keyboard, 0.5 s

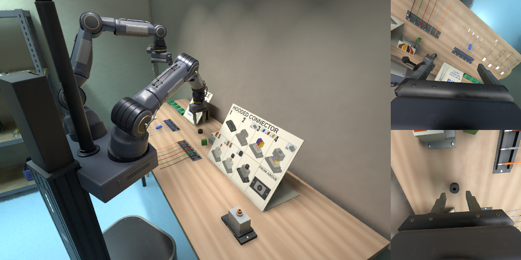R 2 593 1257, 0 100 -1, -89 -1 -45, 48. L -190 301 1261, 0 100 0, -81 0 59, 110. Base. Camera 669, -2 46 89, 100 4 0

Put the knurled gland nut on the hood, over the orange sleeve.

R> f29 w3 q6
